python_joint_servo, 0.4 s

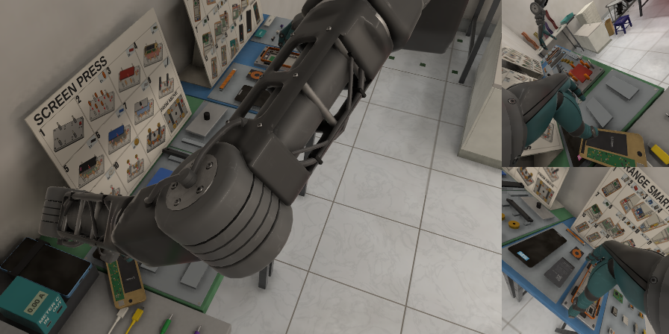R joints -67 -6 23 137 40 -39 -33, 158 -339 91, 0 0 -100, 100 0 0, 96, tips 15 -12 123, 21 106 124, 4 106 125, -13 107 122. L joints 44 66 -82 87 115 -62 -115, 371 345 63, 3 -2 -100, 43 90 -1, 43, tips 15 -7 124, 15 -86 125, 7 -43 74, -10 -40 66. Torso joints 565. Base. Camera 83 781 801, 13 -67 -73, -98 -21 2
right.servo_j([-1.162, -0.106, 0.406, 2.383, 0.700, -0.684, -0.580])
right.gripper.move(0.096)
right.move_thumb(0.015, -0.012, 0.123)
right.move_index(0.021, 0.106, 0.124)
right.move_middle(0.004, 0.106, 0.125)
right.move_ring(-0.013, 0.107, 0.122)
left.servo_j([0.773, 1.155, -1.432, 1.520, 2.009, -1.077, -1.999])
left.gripper.move(0.043)
left.move_thumb(0.015, -0.007, 0.124)
left.move_index(0.015, -0.086, 0.125)
left.move_middle(0.007, -0.043, 0.074)
left.move_ring(-0.010, -0.040, 0.066)
torso.move(0.565)
base.move(0.000, 0.000, 0.000)

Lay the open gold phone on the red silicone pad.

right.servo_j([-1.162, -0.105, 0.406, 2.383, 0.701, -0.684, -0.580])
left.servo_j([0.873, 0.997, -1.477, 1.251, 1.861, -1.386, -2.429])
left.gripper.move(0.042)
left.move_ring(-0.010, -0.040, 0.065)
